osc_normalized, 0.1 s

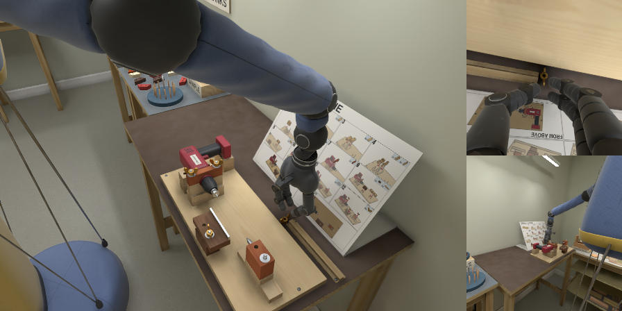R 722 -648 51, -1 8 -100, -9 99 8, 13, tips 0 -18 177, 15 17 179, -15 17 178. Base. Camera 244 -1098 749, 42 66 -63, 85 -53 0

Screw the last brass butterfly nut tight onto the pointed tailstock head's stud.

[0.000, 0.000, -0.004, 0.000, 0.000, 0.000, 0.83, 0.000, 0.008, -0.004, 0.000, 0.000, 0.000, 0.000, -0.006, -0.003, 0.000, 0.000, 0.000]
